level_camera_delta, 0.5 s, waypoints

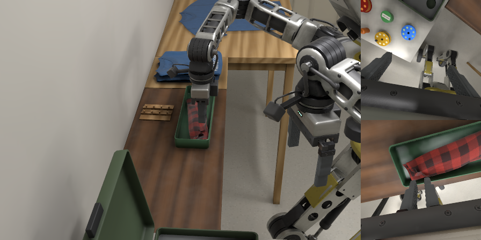R 33 727 1097, 0 100 0, 13 0 99, 15. L 213 549 671, 0 100 0, -20 0 98, 110. Camera 808, -2 56 83, 100 4 0

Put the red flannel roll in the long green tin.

R570427506500500500565 L500500500
